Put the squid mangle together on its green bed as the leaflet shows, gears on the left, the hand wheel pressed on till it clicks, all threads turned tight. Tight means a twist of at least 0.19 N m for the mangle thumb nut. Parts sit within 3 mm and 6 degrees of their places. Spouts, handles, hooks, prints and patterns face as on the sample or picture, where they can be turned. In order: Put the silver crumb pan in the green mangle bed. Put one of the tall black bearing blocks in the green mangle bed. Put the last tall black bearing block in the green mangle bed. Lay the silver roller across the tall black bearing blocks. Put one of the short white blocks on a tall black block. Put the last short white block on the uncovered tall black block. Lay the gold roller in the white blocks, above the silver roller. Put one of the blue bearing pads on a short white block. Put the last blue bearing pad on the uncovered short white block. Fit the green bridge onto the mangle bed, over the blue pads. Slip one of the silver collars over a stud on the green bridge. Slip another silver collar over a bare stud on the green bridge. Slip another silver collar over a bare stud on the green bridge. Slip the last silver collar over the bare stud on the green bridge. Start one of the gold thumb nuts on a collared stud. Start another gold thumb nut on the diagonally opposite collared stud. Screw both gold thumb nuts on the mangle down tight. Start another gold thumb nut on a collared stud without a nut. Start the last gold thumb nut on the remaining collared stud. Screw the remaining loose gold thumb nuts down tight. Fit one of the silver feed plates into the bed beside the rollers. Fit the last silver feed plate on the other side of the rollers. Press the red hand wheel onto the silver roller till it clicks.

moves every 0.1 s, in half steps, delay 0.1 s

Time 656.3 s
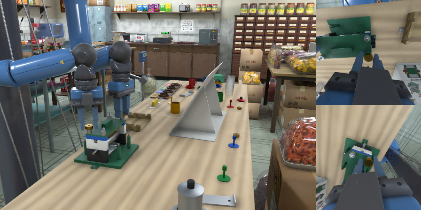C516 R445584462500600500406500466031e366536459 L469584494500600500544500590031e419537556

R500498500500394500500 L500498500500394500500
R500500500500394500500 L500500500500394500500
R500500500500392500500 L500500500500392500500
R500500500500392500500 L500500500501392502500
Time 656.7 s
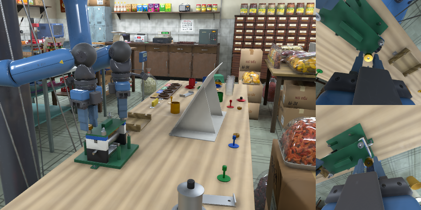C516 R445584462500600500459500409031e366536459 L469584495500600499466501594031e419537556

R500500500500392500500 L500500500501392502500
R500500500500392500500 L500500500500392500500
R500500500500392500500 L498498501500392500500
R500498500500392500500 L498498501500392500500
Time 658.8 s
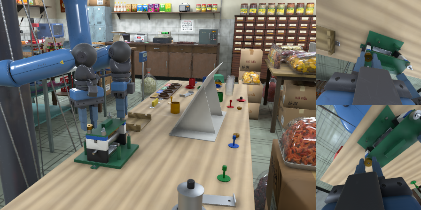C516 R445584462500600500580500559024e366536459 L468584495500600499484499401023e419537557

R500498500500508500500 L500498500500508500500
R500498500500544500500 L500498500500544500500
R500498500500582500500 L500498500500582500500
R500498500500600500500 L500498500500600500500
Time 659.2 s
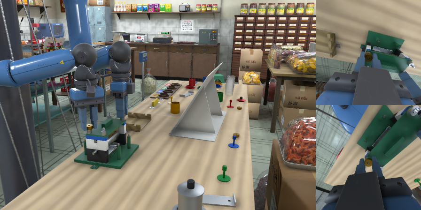C516 R445584462500600500588500547023e366536459 L468584495500600499470499405023e419537557

R500498500500604500500 L500498500500604500500
R500498500500604500500 L500498500500604500500
R501498502500604500500 L500498500500604500500
R501500502500604500500 L499498498500604500500
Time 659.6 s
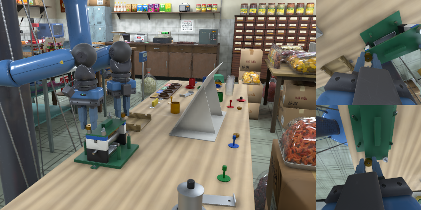C516 R445584462500600500598500482023e366536459 L468584495500600499417499444023e419537556

R500500500500604500500 L499498498499606498500
R500500500500604500500 L499498498499606498500
R500500500500606500500 L499498498499604498500
R500500500500606500500 L499498498499604498500
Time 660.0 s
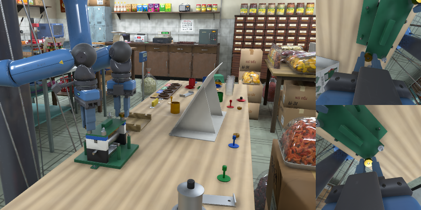C516 R445584462500600500549500413023e366536459 L469584495500600500404500529023e419537556

R500500500501604502500 L499498498499604498500
R500500500501604502500 L499498498499604498500
R500500500500604500500 L500498500499604498500
R500500500500604500500 L500498500499606498500
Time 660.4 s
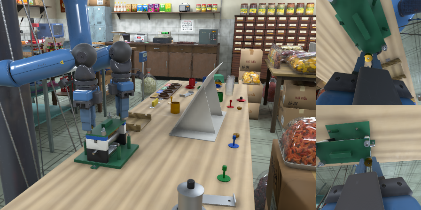C516 R445584462500600500472500404023e366536459 L469584495500600500453500588023e419537556

R500500500500604500500 L499498498499606498500
R500500500500606500500 L499498498500604500500
R500500500500600500500 L500498500500598500500
R500500500500562500500 L500498500498564501500
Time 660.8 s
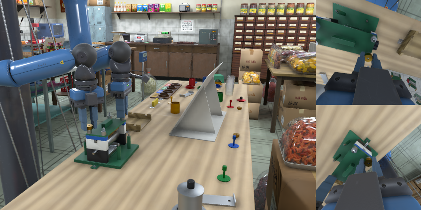C516 R445584462500600500413500451024e366536459 L468584495500600500528500596023e419537556

R500500500500524500500
L500498500500506500500
hold
R500500500500502500510 L500498500500502500510
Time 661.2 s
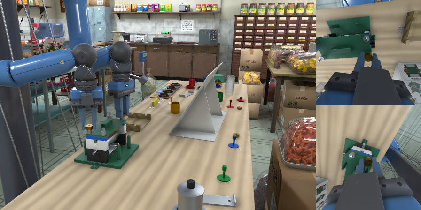C516 R445584462500600500403500476024e366536459 L469584495500600500553500585024e419537556

hold
hold
hold
hold
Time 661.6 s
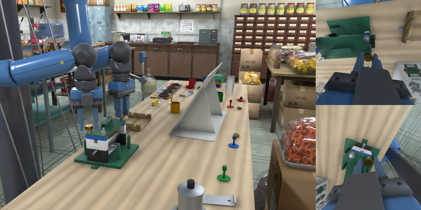C516 R445584462500600500403500477034e366536459 L469584494500600499553500585033e419537556

hold
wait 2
R500480500 L500484500
R499462496500498500500 L500468504500498500500
R493464477500486500500 L506464521500488500500
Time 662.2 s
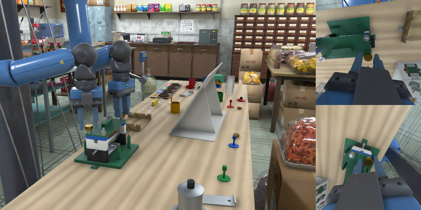C516 R445582462500600500403500477034e367536459 L469582495500600500554500584034e419537556

R489474453500476500500 L510468539500476500500
R497482429500476500500 L512458538494476496500
R509486411500484500500 L512444527490482491500
R521486402498492501500 L508446514489490489500
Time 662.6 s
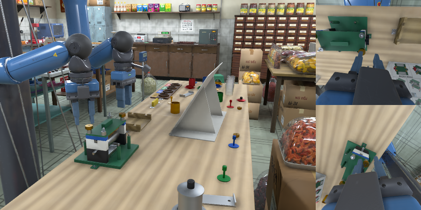C516 R444576453500600501407500464034e367536462 L471574501501600497542502591034e418538559

R528486400498498501500 L505458502492496490500
R532486398 L501478497496500495500
R532486398497500499500
R532486398
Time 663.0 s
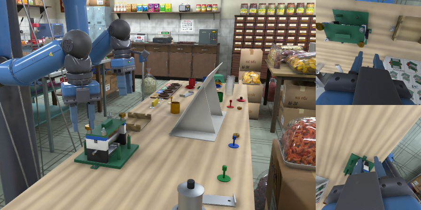C516 R450573431500600501408500461034e380538462 L472565503508599491538505592034e416538561

R532486398497500497500 L500498500
R530484399 L500498500
R530484399
R530486399
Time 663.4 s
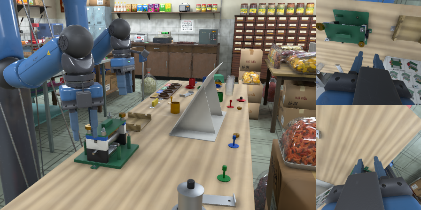C516 R456570412502600500408502460034e394537453 L472565502508599491538505592034e416538561

R531486401499500503500
R531484401
R529484406501500502500
R522488428
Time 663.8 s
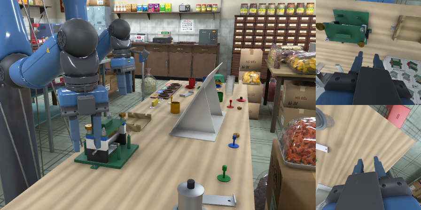C516 R463567387501600500408501460034e407533439 L472565502508599491538505592034e416538561

R516492451
R508496476
hold
hold
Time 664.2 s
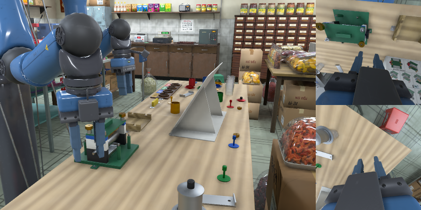C516 R467565375500600501408500460034e413528430 L472565502508599491538505592034e416538561

hold
B500500501
B502501508
B505502521
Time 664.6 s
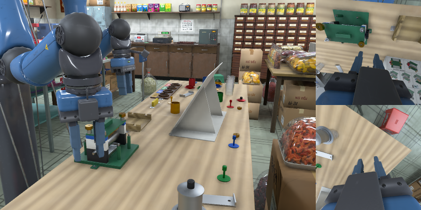C516 R467565376500600500408500460034e413528431 L472565502508599491538505592034e416538561

B509503535
B512504548
B514505559
B515507567
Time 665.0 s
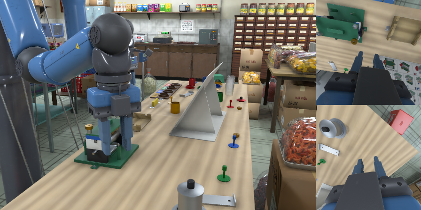C516 R483565385501600501413501451034e425528434 L476565511509599492529505596034e415538564

R500498502 B516507571
B517507572
B516506569
B514506563
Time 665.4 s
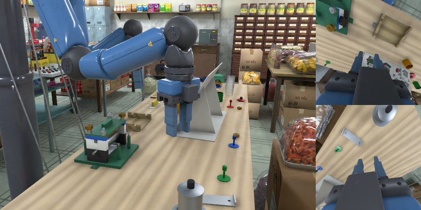C516 R517565412500600500425500434034e449528447 L483565534510599494508505600034e412538572

B512505555
B510504545
B507503532
B504502517
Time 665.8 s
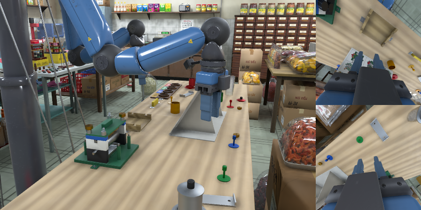C516 R539565438500600500437500422034e466528461 L485565552511599496491505599034e408538578

hold
hold
hold
hold
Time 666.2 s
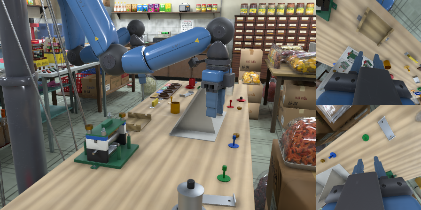C516 R542565443500600500440500420034e468528464 L484565555511599496488505599034e407538579

hold
hold
hold
R500506500e500508500 L500508500e500508500
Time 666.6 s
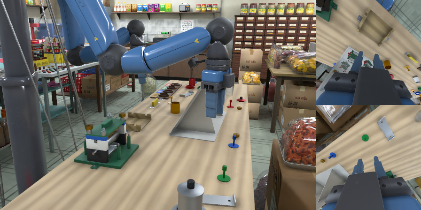C516 R542565442500600500440500420034e468528464 L484565555511599496488505599034e407538578

R498520498e500522500 L498520498e500522500
R498536498e500536500 L498534500e500536500
R500546500e498542500 L500546500e498542500
R502552502e498544502 L500552500e496542501
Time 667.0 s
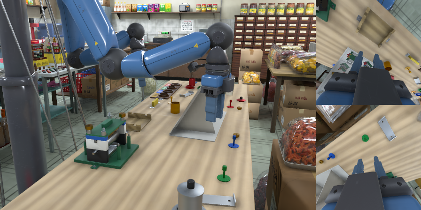C516 R542568442500600500440500420034e468533464 L484568555511599496488505599034e407542579

R502550502e498542502 L500548500e496542501
R500542500e500542500 L500542502e500542500
R498540500e500542500 L500542500e500542500
R498538500e500542500 L500540500e500542500
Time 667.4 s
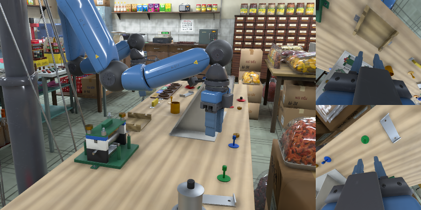C516 R542580442500600500440500420034e468542464 L484579555511599496488505599034e407551579

R498540500e500542500 L500538500e500542500
R500540500e500542500 L500538500e500542500
R500540500e500542500 L500540500e500542500
R500534500e502540500 L500536500e502542498
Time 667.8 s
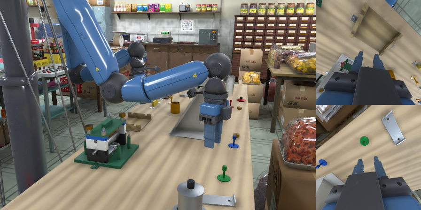C516 R542590442500600500440500420034e468551464 L484589555511599496488505599034e407560579

R500522500e504534499 L500524500e504536499
R500510500
hold
hold
